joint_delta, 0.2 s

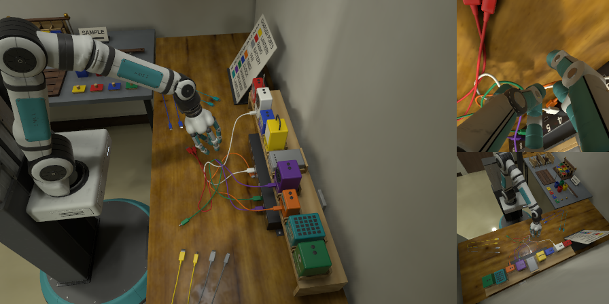R joints -18 7 121 -18 39 50, 536 102 75, 29 -11 -95, 89 -32 31, 32, tips 0 8 142, 31 -7 155, 18 26 155, -17 28 155, -32 -5 155. Torso joints 470. Base. Camera 507 -608 906, 9 62 -78, 99 -13 1

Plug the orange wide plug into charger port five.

R500500500500500500503t500517489i495503500m497496500r505495500l505503500 B500500500
